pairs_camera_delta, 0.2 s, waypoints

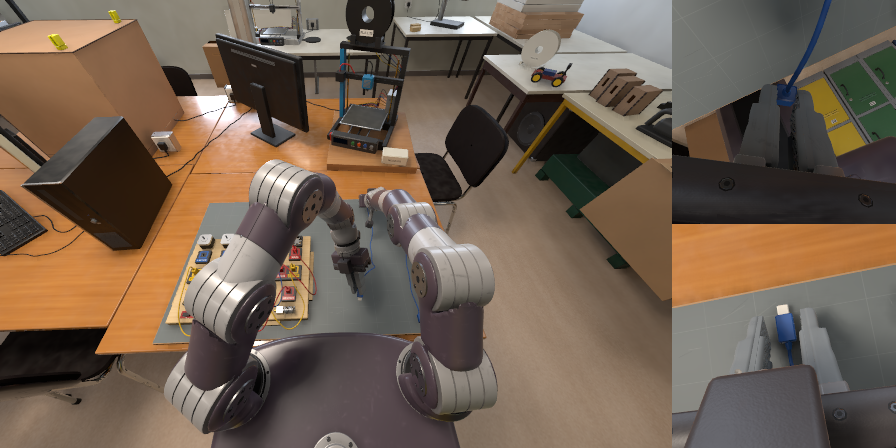R 134 -92 983, -1 -5 100, 100 -2 1, 27. L 65 186 680, 25 92 31, 84 -4 -54, 14. Base. Camera 761, 0 -62 -79

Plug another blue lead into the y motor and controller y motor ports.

R: position x=-1 y=+7 z=+5 rotation rx=+5.9 ry=-0.4 rz=+0.3 | L: position x=+0 y=+0 z=+0 grip=-14 | base forward=+0 left=+0 turn_left=+0.0
